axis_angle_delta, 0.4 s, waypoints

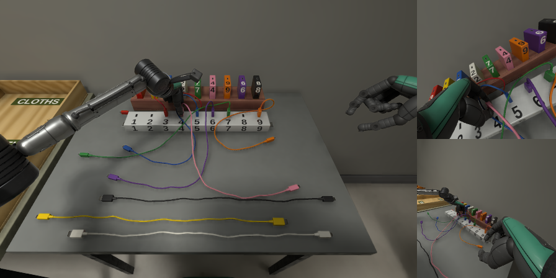R 422 -308 235, 3 58 -81, 91 33 27, 13, tips 15 27 124, 15 66 125, 6 44 74, -10 41 66, -21 39 59. L 645 94 65, 0 -14 -99, -100 -3 1, 3, tips 15 -34 124, 16 -60 125, 6 -45 63, -10 -42 56, -22 -42 51. Base. Head 0 44. Camera 124 0 519, 65 0 -76, 0 -100 0

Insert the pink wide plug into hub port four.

right position: 0.0 0.0 0.0; rotation: -0.15 0.91 -0.39 0.1; gripper: 1.4; thumb: 0.0 0.0 0.0; index: -0.1 0.1 0.0; middle: 0.0 0.0 -0.1; ring: 0.0 0.0 0.0; little: 0.0 0.0 0.1
left position: -0.3 0.2 -1.2; rotation: 0.98 -0.19 -0.08 0.3; gripper: 0.0; thumb: 0.4 -3.4 -1.6; index: 0.6 3.5 -1.8; middle: 0.0 0.0 0.0; ring: -0.1 -0.2 -0.1; little: 0.0 0.0 0.0
base: 0.0 0.0 0.0
